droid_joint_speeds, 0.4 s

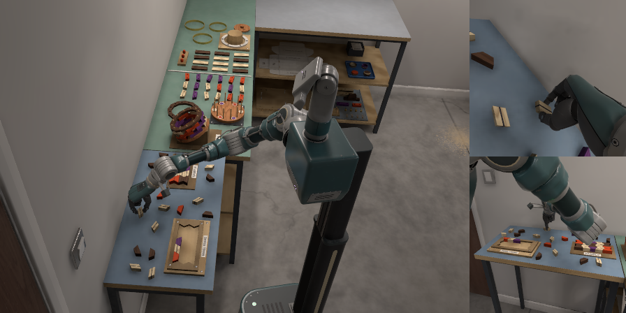R joints 28 36 -33 88 29 -58 23, 618 -212 46, 4 -1 -100, 99 10 4, 6, tips 15 30 124, 16 59 126, 7 44 70, -10 41 62, -21 40 56. Torso joints 826. Base. Camera 570 1023 1433, -18 -72 -67, -98 20 5

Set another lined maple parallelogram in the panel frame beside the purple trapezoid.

[-0.23, -0.06, 0.03, 0.59, -0.49, -0.45, 0.58, 1.00, 0.000, 0.000, 0.000, 0.000, 0.000, 0.000, 0.000, 0.000, -0.008, 0.000, 0.001, -0.007, -0.001, 0.000, -0.005, 0.000, 0.000, 0.000, 0.000]
